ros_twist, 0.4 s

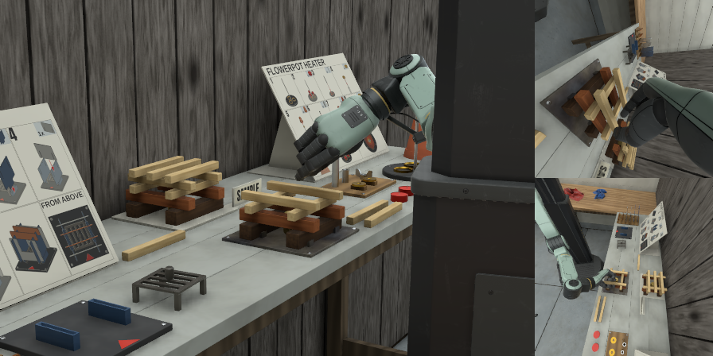R 584 417 117, 22 68 -70, -95 30 -1, 13, tips 19 34 149, 21 78 150, 8 53 88, -13 48 79. Base. Camera -994 29 488, 93 28 -23, 29 -96 0

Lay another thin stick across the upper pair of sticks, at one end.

twist: {linear: {x: 0.057, y: -0.038, z: 0.014}, angular: {x: 0.00, y: 0.01, z: -0.69}}
gripper: {position: 0.012}
thumb: {thumb_x: 0.000, thumb_y: 0.000, thumb_z: 0.000}
index: {index_x: 0.000, index_y: 0.000, index_z: 0.000}
middle: {middle_x: -0.002, middle_y: -0.001, middle_z: 0.002}
ring: {ring_x: 0.000, ring_y: 0.000, ring_z: 0.000}
cmd_vel: {linear: {x: 0.000, y: 0.000}, angular: {z: 0.000}}
